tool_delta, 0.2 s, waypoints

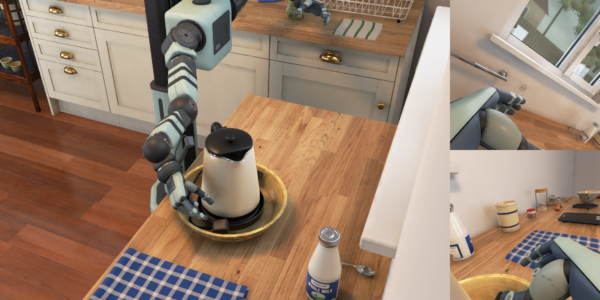R -71 845 869, 80 56 -21, -23 -4 -97, 28, tips 13 11 104, 12 66 105, 6 38 58, -8 35 50. L 278 682 1644, -32 10 -94, -95 -5 32, 81, tips 13 10 103, 18 -89 104, 3 -89 105, -11 -90 102. Camera 951, -2 61 79, 100 3 0

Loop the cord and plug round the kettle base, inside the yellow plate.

R503508483493499513498t501502500i500500500m500500504r500499504 L500500500500500500500
